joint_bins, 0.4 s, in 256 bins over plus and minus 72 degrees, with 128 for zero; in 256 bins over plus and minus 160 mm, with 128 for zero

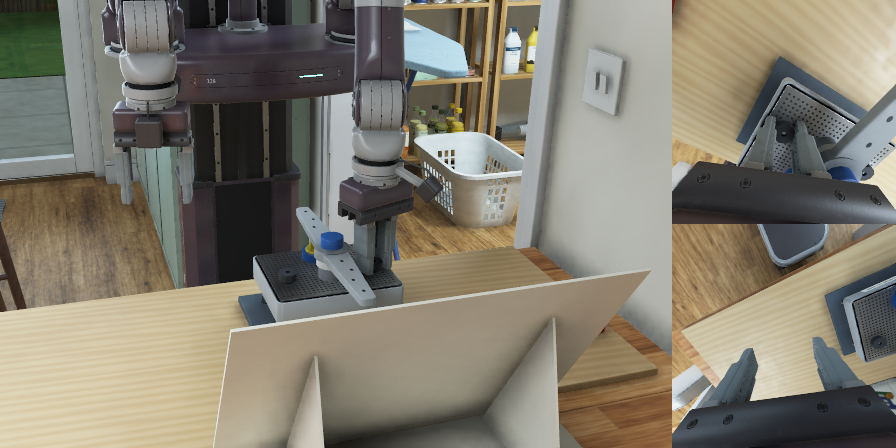R joints 4 15 37 102 0 26 9, 398 -216 1085, 0 0 -100, 22 97 0, 70. L joints -16 46 30 72 0 31 -144, 495 66 991, 1 0 -100, 35 -94 0, 23. Torso joints 892. Base. Camera 1502 -314 1519, -87 28 -40, 30 95 2

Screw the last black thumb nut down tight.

128 128 128 128 128 128 128 190 128 128 128 128 128 129 128 93 128 128 128 128
